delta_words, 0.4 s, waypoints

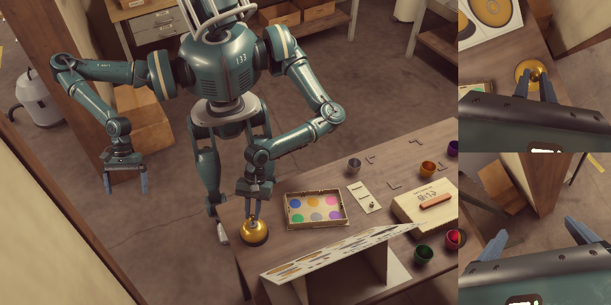R -444 939 721, -3 82 -58, -100 -1 5, 110. L -44 1032 655, -14 87 -47, -96 -1 27, 20. Base. Camera 1145, -9 74 67, 99 11 0

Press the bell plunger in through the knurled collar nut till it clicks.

R right 0 L down 12 near 1 tipaway 0 close 10
